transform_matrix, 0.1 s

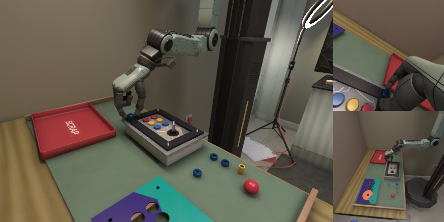R 480 268 894, 0 0 -100, 97 24 0, 13, tips 19 33 149, 21 79 150, 8 52 89, -13 48 80. Base. Camera 526 861 1166, -26 -87 -41, -96 27 3
matrix: -0.235 0.972 -0.002 0.480 0.972 0.235 0.004 0.268 0.004 -0.001 -1.000 0.894; gripper: 0.013; thumb: 0.019 0.033 0.149; index: 0.021 0.079 0.150; middle: 0.008 0.052 0.089; ring: -0.013 0.048 0.080
base: 0.000 0.000 0.000

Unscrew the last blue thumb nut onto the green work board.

matrix: -0.001 1.000 -0.001 0.480 1.000 0.001 0.004 0.269 0.004 -0.001 -1.000 0.894; gripper: 0.012; thumb: 0.019 0.034 0.149; index: 0.021 0.078 0.149; middle: 0.008 0.052 0.090
